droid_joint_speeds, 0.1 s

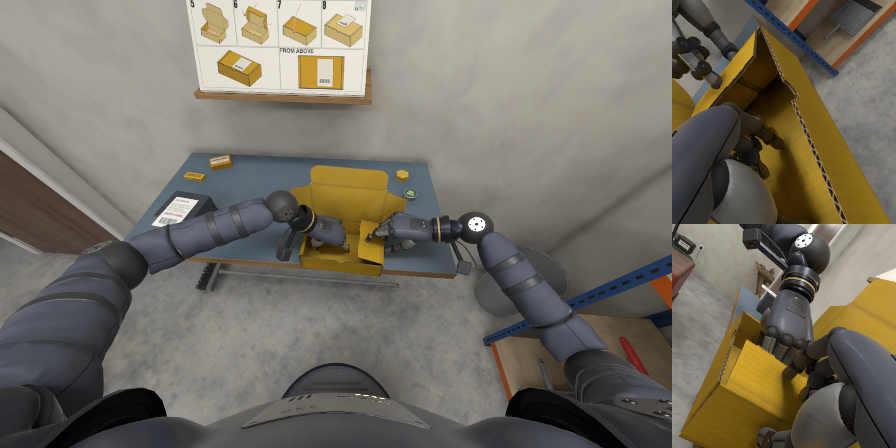R joints 14 41 -22 105 103 -60 -64, 454 -116 921, 11 53 -84, 16 82 54, 31, tips 15 17 125, 14 82 125, 6 43 74, -10 40 66, -21 39 60. L joints 56 33 -75 100 76 -54 -40, 474 12 867, 17 -2 -98, 9 100 -1, 49, tips 13 -3 124, 14 -91 126, 6 -44 73, -10 -40 65, -22 -39 59. Torso joints 728. Base. Head 0 52. Camera 122 -1 1433, 62 0 -79, 0 -100 0

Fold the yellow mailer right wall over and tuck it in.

[0.45, 0.10, -0.46, 0.21, -0.75, -0.16, 0.86, 0.69, 0.000, 0.000, 0.000, 0.005, -0.010, -0.001, 0.000, 0.000, 0.000, 0.000, 0.000, 0.000, 0.000, 0.000, 0.000, 0.00, 0.00, 0.00, 0.00, 0.00, 0.00, 0.00, 0.46, 0.000, 0.000, 0.000, 0.000, 0.000, 0.000, 0.000, 0.000, 0.000, 0.000, 0.000, 0.000, 0.000, 0.000, 0.000, 0.000, 0.000, 0.000, 0.00, 0.00, 0.00]
